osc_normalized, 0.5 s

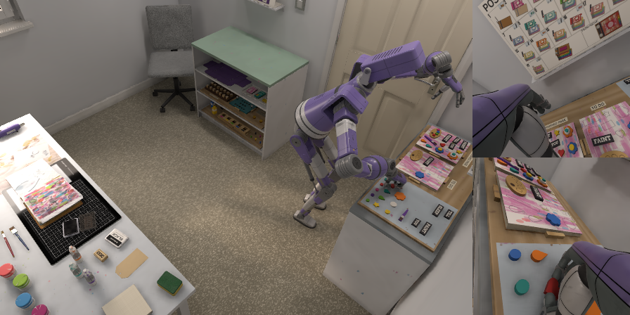R 425 -167 10, 0 0 -100, 84 54 0, 13, tips 17 27 106, 18 66 107, 6 44 71, -10 40 62. L 476 162 399, 0 0 -100, -100 0 0, 96, tips 15 12 123, 21 -106 124, 4 -106 125, -13 -107 122. Base. Camera 321 -1618 1440, -37 59 -72, 84 54 1

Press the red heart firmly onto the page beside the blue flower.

[0.040, 0.074, 0.229, 0.001, 0.000, -0.033, 1.00, 0.001, 0.008, 0.001, 0.001, -0.009, 0.002, 0.000, 0.001, -0.028, 0.000, 0.007, -0.027, 0.000, 0.000, 0.000, 0.000, 0.000, 0.000, -1.00, 0.000, 0.000, 0.000, 0.000, 0.000, 0.000, 0.000, 0.000, 0.000, 0.000, 0.000, 0.000, 0.000, 0.000, 0.000]
